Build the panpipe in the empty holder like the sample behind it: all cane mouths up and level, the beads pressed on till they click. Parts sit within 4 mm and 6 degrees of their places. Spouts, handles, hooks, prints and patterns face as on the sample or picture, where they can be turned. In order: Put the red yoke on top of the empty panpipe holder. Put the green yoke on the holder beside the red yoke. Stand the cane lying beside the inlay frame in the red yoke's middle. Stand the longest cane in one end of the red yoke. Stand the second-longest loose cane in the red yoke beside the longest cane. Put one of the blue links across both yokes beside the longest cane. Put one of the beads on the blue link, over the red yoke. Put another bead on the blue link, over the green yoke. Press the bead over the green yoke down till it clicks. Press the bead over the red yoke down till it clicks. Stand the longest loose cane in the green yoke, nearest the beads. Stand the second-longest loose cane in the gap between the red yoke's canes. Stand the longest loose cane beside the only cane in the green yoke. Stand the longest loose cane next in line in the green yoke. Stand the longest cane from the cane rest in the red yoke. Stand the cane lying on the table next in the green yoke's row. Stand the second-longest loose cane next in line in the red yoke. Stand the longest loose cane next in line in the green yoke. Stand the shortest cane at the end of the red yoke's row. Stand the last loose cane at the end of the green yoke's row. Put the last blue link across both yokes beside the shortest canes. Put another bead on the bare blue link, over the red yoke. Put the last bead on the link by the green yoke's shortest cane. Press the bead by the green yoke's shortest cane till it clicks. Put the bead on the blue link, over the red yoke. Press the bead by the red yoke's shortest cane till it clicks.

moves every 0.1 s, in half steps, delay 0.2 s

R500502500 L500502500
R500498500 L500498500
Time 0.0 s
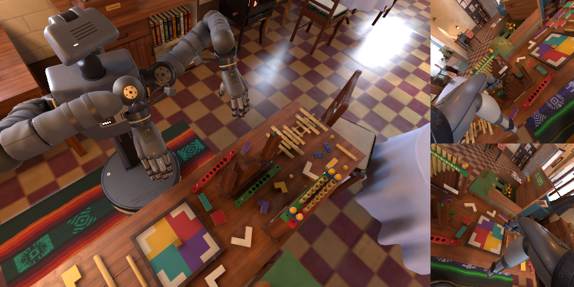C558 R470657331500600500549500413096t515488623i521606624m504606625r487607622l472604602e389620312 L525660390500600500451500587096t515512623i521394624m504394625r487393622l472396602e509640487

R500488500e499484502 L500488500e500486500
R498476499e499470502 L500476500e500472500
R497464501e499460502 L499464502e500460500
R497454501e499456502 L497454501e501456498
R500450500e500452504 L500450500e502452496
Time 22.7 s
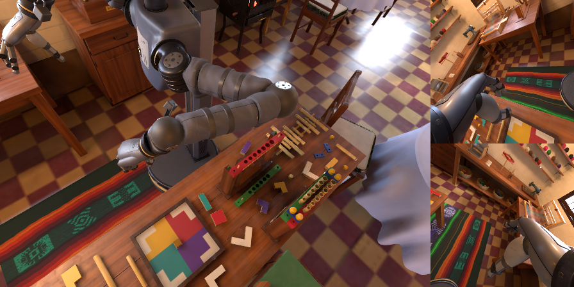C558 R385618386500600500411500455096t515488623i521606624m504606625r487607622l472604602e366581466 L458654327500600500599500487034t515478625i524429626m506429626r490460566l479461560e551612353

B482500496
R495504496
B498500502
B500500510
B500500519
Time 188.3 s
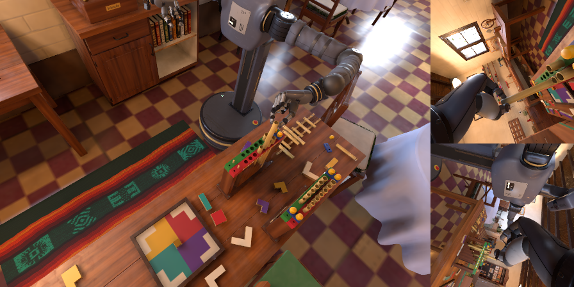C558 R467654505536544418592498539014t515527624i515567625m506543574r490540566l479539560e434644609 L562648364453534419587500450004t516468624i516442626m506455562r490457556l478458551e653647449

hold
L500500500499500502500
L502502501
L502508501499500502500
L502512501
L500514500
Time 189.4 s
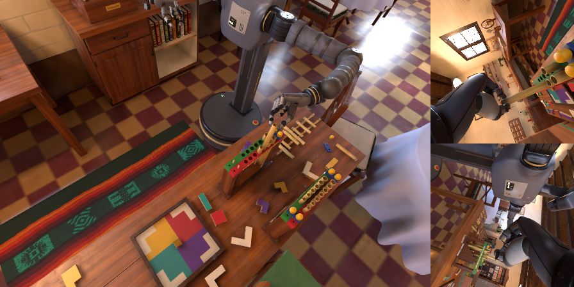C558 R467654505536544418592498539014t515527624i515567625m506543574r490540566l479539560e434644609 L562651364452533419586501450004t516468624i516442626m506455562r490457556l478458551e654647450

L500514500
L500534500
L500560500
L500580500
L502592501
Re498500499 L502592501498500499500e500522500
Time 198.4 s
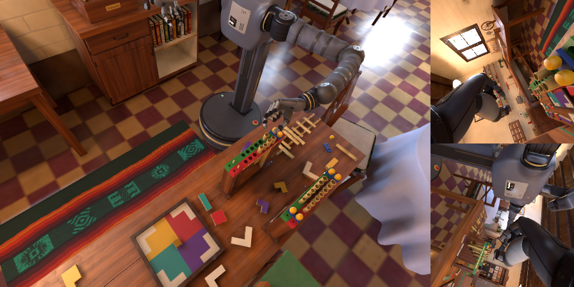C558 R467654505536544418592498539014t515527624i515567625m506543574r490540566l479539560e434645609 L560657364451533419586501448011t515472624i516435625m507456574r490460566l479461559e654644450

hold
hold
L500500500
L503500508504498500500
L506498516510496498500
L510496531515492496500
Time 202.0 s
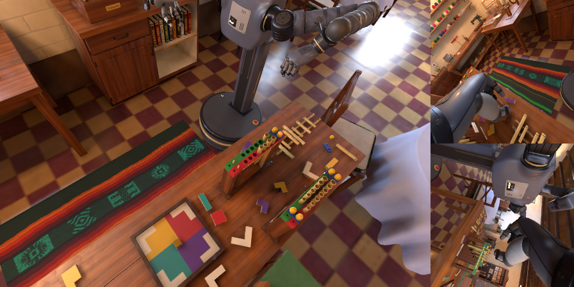C558 R468654504537544418592498540014t515527624i515567625m506543574r490540566l479539560e434645609 L588654432500600500598500517011t515472624i516435625m507456574r490460566l479461559e667618487

B501500562
L503500499 B501500569
B502500573
R500498500 L501500503 B502500572
B501500567
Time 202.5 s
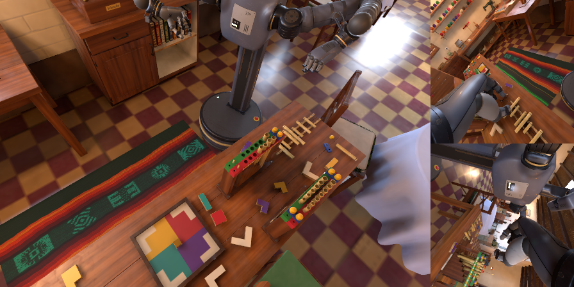C558 R481654484553544428581498559014t515527624i515567625m506543574r490540566l479539560e426645582 L614654439500600500593500538011t515472624i516435625m507456574r490460566l479461559e678618508

L500500500 B501500558
R499500502 B501500546
B501500533
L496500498 B500500517
R497500501
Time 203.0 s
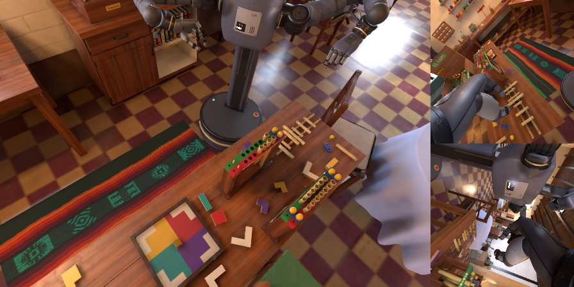C558 R498654467568544441566498575014t515527624i515567625m506543574r490540566l479539560e423644548 L637654452500600500582500557011t515472624i516435625m507456574r490460566l479461559e685618535

R496500503
L497498501
hold
hold
L501502498
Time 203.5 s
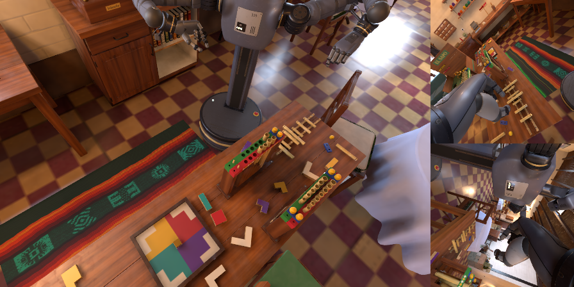C558 R499654466569544442565498576014t515527624i515567625m506543574r490540566l479539560e423645545 L639654453500600500581500558011t515472624i516435625m507456574r490460566l479461559e686618538

L497508492502500501500
L493518481t500504500i499495500
L488538464505498504500
L484554449508498506500
L479566435510498507500
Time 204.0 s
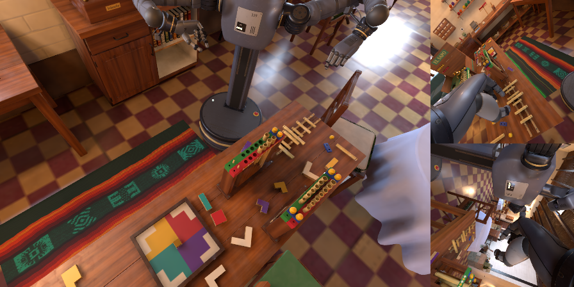C558 R499654466569544442565498576014t515527624i515567625m506543574r490540566l479539560e423645545 L637657450499600501581500558015t515474624i515432625m507456574r490460566l479461559e686618536

L476572427509498509500t500501500
L475576426509498509500
L476576427507498508500
L476576427507498508500
L475576426510498507500
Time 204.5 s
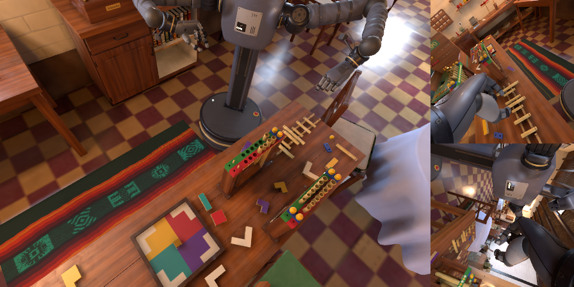C558 R499654466569544442565498576014t515527624i515567625m506543574r490540566l479539560e423645545 L631675433492599511580500560018t515476624i515430625m507456574r490460566l479461559e690623514

L476576425510498507500
L476576425507498508500
L475574426507498508500
L476574427508498506500
L476576427510496507500
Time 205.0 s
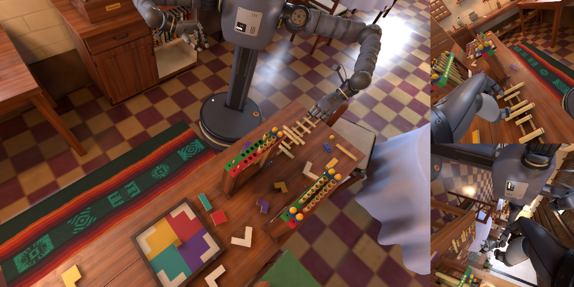C558 R499654466569544442565498576014t515527624i515567625m506543574r490540566l479539560e423645545 L624696413484597519579501561018t515476624i515430625m507456574r490460566l479461559e688642490

L475576426509496509500
L475576426507498508500
L476574427508498506500
L478570433508498506500
L481560441506498505500
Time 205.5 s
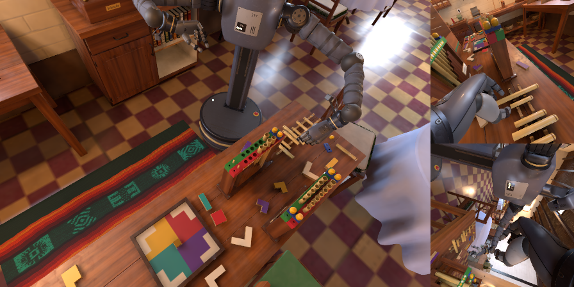C558 R499654466569544442565498576014t515527624i515567625m506543574r490540566l479539560e423645545 L617716394477593528578500563018t515476624i515430625m507456574r490460566l479461559e675665470

L486542458503498504500
L492526474501498503500
L497512488
L500502496500500500500
hold
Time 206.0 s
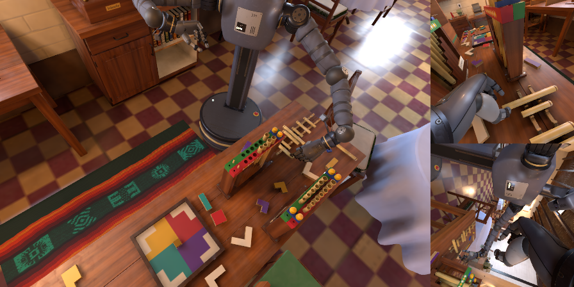C558 R499654466569544442565498576014t515527624i515567625m506543574r490540566l479539560e423645545 L613728383472590533577500564018t515476624i515430625m507456574r490460566l479461559e658676458

hold
L502506501
L502516501
L502530501
L502538501t500496500i500503500
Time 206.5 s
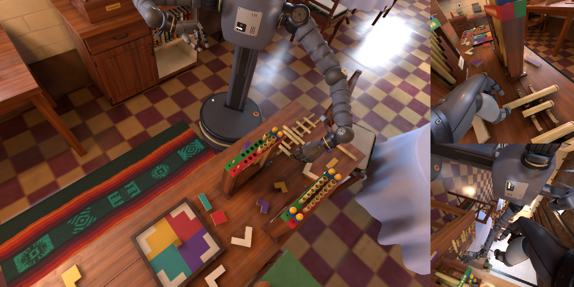C558 R499654466569544442565498576014t515527624i515567625m506543574r490540566l479539560e423645545 L613729383473591533577500564018t515476624i515430625m507456574r490460566l479461559e657676457

L502540501t500495500i500504500
L500536500t500495500i500504500
L502524501t500496500i500504500
L502512501t500496500i500504500
L500504500t500496500i500504500
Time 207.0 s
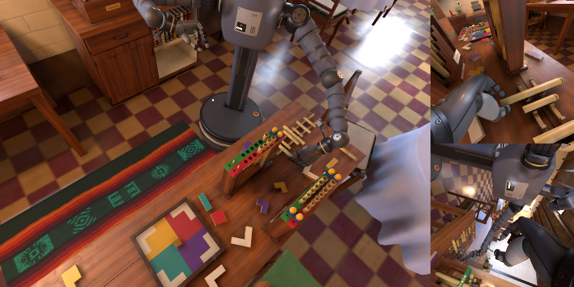C558 R499654466569544442565498576014t515527624i515567625m506543574r490540566l479539560e423645545 L613738383473590533577500564011t515471624i515434625m507456574r490460566l479461559e654680457

Lt500496500i500504500
L500500500t500496500i500504500
Lt500498499i500502499
Lt501494498i501506498m500500499r500500499l500500499
Lt501489496i502511496m500500497r500500497l500500497
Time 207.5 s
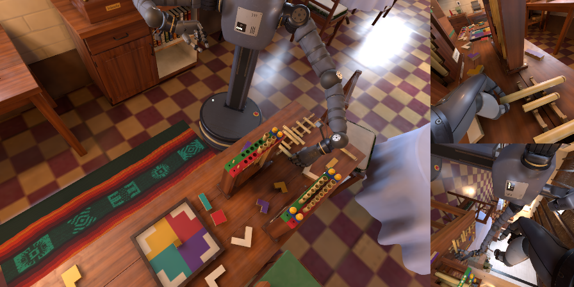C558 R499654466569544442565498576014t515527624i515567625m506543574r490540566l479539560e423645545 L613739383473591533577500564005t515467625i515438626m507456574r490460566l479461559e653680457

L500498500t501488496i502512496
L500492500m500500497r500500497l501500497
L500484500m500500497r500500497
L500466500499498497500m500500497l501500498
L497448501498498495500m500500497r500500497l500500498
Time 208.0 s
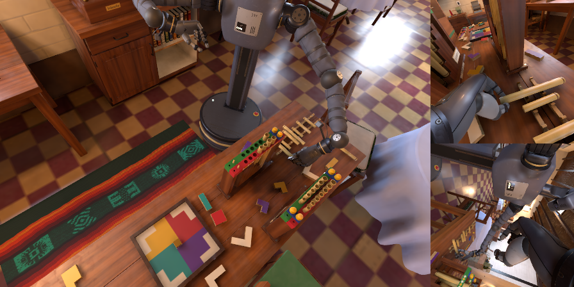C558 R499654466569544442565498576014t515527624i515567625m506543574r490540566l479539560e423645545 L613738383473591533577500564004t515466624i516439625m507456570r490460562l479460556e653680457

L497428501495496491500e540462514
L493412501492494485500m500500497r500499497l500500498
L491396500490492480500
L487390500488490474500m500500497l500499498
L482388501486488474500m500500497r499499499
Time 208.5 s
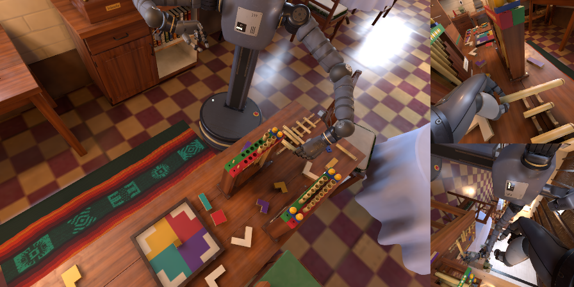C558 R499654466569544442565498576014t515527624i515567625m506543574r490540566l479539560e423645545 L613721382480594527574496567004t515466624i516439625m507456566r491460558l479460553e661673459

L478388499486488474500
L476388495486488474500
L473390496487488472500m500499500r500499499l500499499
L471390495488488473500e471456467
L469392495488488474500
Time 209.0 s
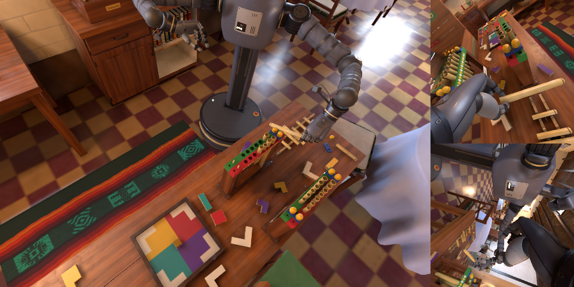C558 R499654466569544442565498576014t515527624i515567625m506543574r490540566l479539560e423645545 L608691381502599513565489575004t515466624i516439625m507456563r490459557l478459551e665661458

L465392495486488474500
L463394494487488472500
L460398492486488469500
L456404491486488469500
L451410491484488468500
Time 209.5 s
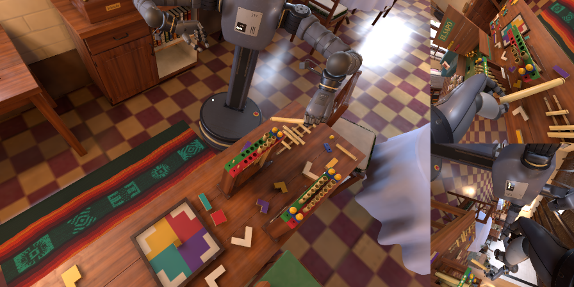C558 R499654466569544442565498576014t515527624i515567625m506543574r490540566l479539560e423645545 L601663380526597502552484584004t515466624i516439625m507455563r490458556l478458551e654649449

L450416490484488468500
L446426488484486468500
L444438487484486468500e413440484
L441454486483486466500
L439466485483486466500
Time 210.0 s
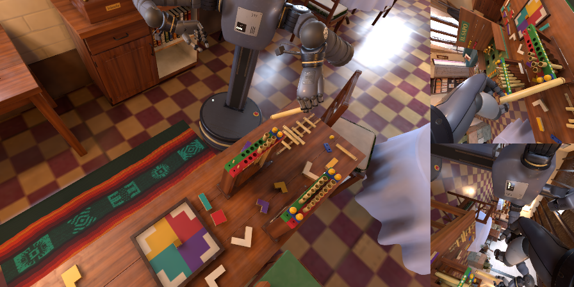C558 R499654466569544442565498576014t515527624i515567625m506543574r490540566l479539560e423645545 L588640376552585494537484592004t515466624i516439625m507455563r490458556l478458551e633634440

L436478486484488468500
L435488483484488468500
L433498482482486467500
L431504481482486467500
L433510482483488470500
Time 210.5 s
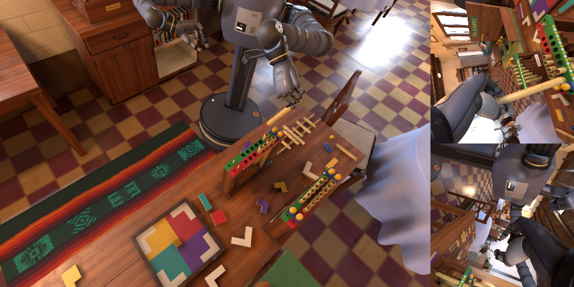C558 R499654466569544442565498576014t515527624i515567625m506543574r490540566l479539560e423644545 L573632372576564490520490597004t515466624i516439625m507455563r490458556l478458551e608624439

L441514486486490474500
L457514489490494480500
L475510493494496489500
L491504496496498494500
L498502499
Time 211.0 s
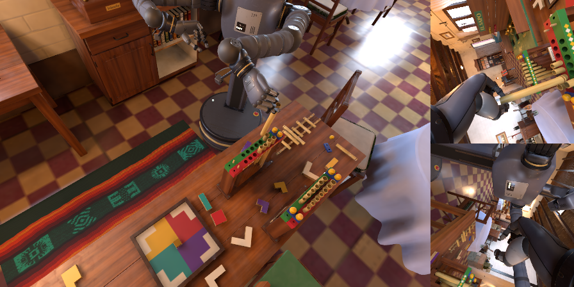C558 R499654466569544442565498576014t515527624i515567625m506543574r490540566l479539560e423644545 L558634369590544492510499600004t515466624i516439625m507455563r490458556l478458551e580626445

hold
hold
L502504501
L503510504497500501500
L505520504496500500500
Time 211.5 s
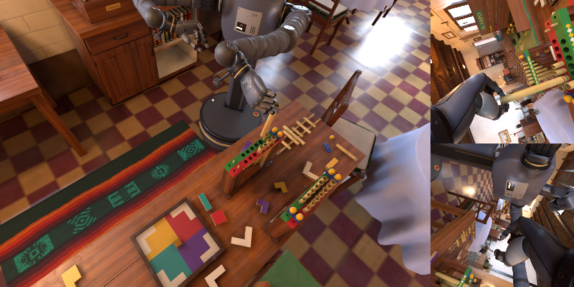C558 R499654466569544442565498576014t515527624i515567625m506543574r490540566l479539560e423644545 L557635368590542492509500600004t515466624i516439625m507455563r490458556l478458551e576627446

L506528505496500500500
L503532504497500501500
L502528501
L500520500
L500510500
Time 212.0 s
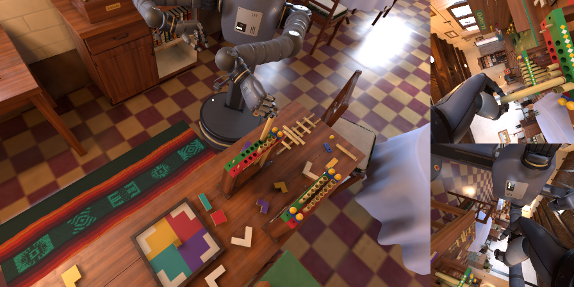C558 R499654466569544442565498576014t515527624i515567625m506543574r490540566l479539560e423645545 L558641369590542490509503600004t515466624i516439625m507455563r490458556l478458551e581630443

hold
hold
hold
L499502502
L499506502
L502510501498500499500
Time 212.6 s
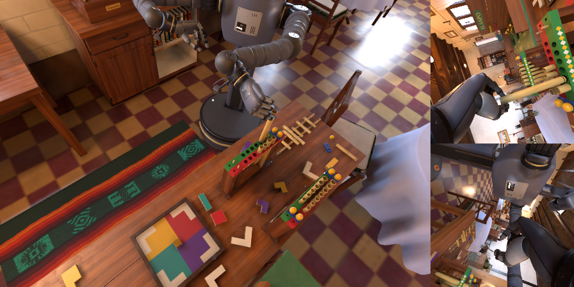C558 R499654466569544442565498576014t515527624i515567625m506543574r490540566l479539560e423645545 L558643369590542491509503600004t515466624i516439625m507455563r490458556l478458551e582631443

L502512501
L502514501
L500512500
hold
hold
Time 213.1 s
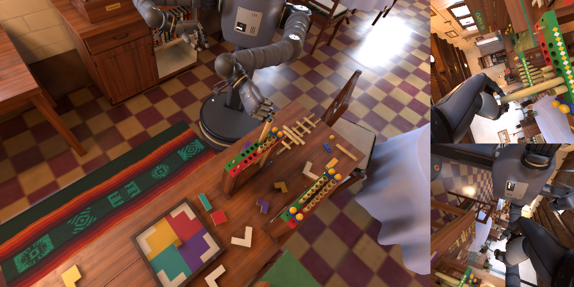C558 R499654466569544442565498576014t515527624i515567625m506543574r490540566l479539560e423644545 L558646369590542490509504600004t515466624i516439625m507455563r490458556l478458551e583633442

hold
L500512500
L500528500e505508498
L500552500
L502570501
L500586500
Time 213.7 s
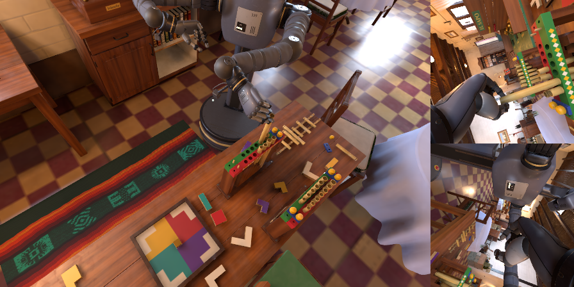C558 R499654466569544442565498576014t515527624i515567625m506543574r490540566l479539560e423645545 L558649369590542490509504600004t515466624i516439625m507455563r490458556l478458551e583634442

L501588498
L500586500502500501500
L502580501
L502564501
L500546500t501492498i501509498r500499500
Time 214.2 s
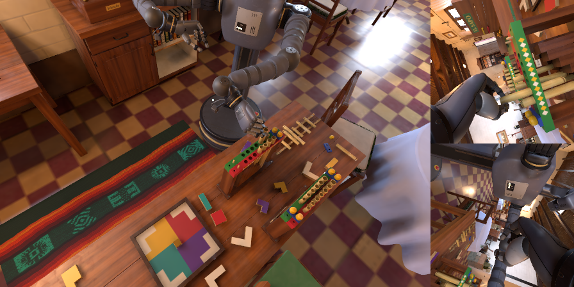C558 R499654466569544442565498576014t515527624i515567625m506543574r490540566l479539560e423645545 L558671369590542490509503600004t515466624i516439625m507455563r490458556l478458551e584646441

L499526502t500497499i500503499
L502514501t500501500i500499500r500501500
Lt500503500i500499500r500501500
Li500499499
hold
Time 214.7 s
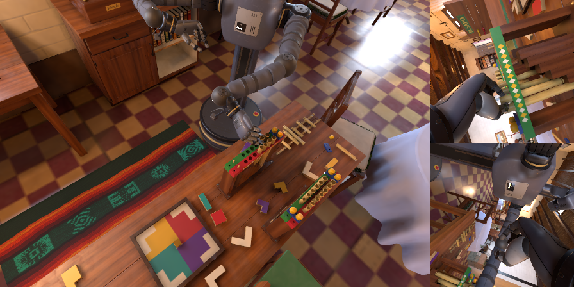C558 R499654466569544442565498576014t515527624i515567625m506543574r490540566l479539560e423644545 L558682369590542490509503600005t515466624i515437625m507455563r490458556l478458551e584652441

hold
hold
hold
L500492500t500501500e498488499
L500484500
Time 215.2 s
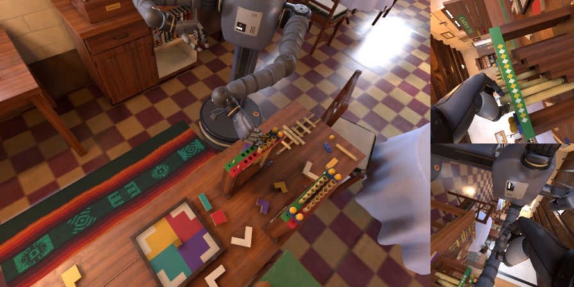C558 R499654466569544442565498576014t515527624i515567625m506543574r490540566l479539560e423645545 L558682369590542491509503600008t515469624i515435624m507455563r490458556l478458551e584652441

L500474500t500502500m500500501r500500501l500500501
L499470502i500500501m500501505r500502503l500501501
L500470500t500502501m500502507r500501506l501502505
L502480501i500500501m499500505r500501504l500501503
L502490501m499499504r500500503l501501505
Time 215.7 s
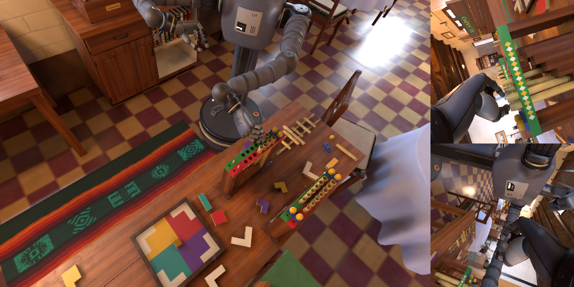C558 R499654466569544442565498576014t515527624i515567625m506543574r490540566l479539560e423644545 L558676369590542490509503600010t515470624i515435625m507456566r490460558l478459552e584649441

Lm500499503r500500502l500501504
Lm500500502r500500502l501501504
Lm500500502r500500502
Lr500500502
L507496503502502505500m500500502r500500502
L516492508505504509500t500503500i500497500
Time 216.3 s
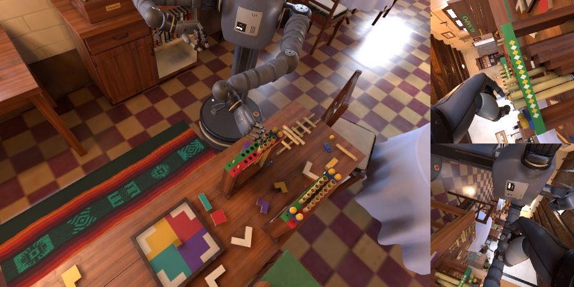C558 R499654466569544442565498576014t515527624i515567625m506543574r490540566l479539560e423644545 L558674369590542491509503600011t515472625i515435626m506456572r490460564l479461559e584647441

L531486514508506515500t500504500i500496500m500501501
L544480520511510523500
L554478525513512528500
L560478528517512530500
L562484529519514531500
